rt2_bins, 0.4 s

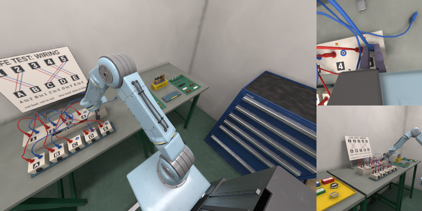R 668 189 953, 71 0 -70, -1 -100 -1, 11. Base. Camera 3 137 1498, 54 -40 -74, -60 -80 0

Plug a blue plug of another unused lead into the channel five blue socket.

0 128 128 124 128 128 128 255 128 128 128
